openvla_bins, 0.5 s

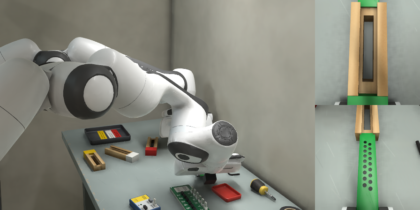R 144 214 1239, -9 51 86, 99 -4 13, 24. L 111 150 1463, 6 99 -12, -99 4 -15, 39. Camera 596, 1 -95 -30

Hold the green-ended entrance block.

129 130 117 128 128 128 0 128 128 128 128 128 128 180
